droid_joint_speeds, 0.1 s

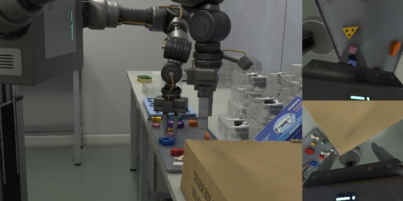R joints 109 22 -114 87 -75 19 154, 582 -206 204, 0 0 -100, 0 -100 0, 110. L joints 88 33 -113 117 -69 -12 78, 428 224 30, 0 0 -100, 100 -7 0, 21. Torso joints 693. Camera 656 -1138 452, -21 95 -22, 98 22 2

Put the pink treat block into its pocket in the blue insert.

[0.00, 0.00, 0.00, 0.00, 0.00, 0.00, 0.00, 0.00, 0.14, 0.07, 0.06, 0.15, -0.09, 0.11, 0.08, 1.00, 0.000]
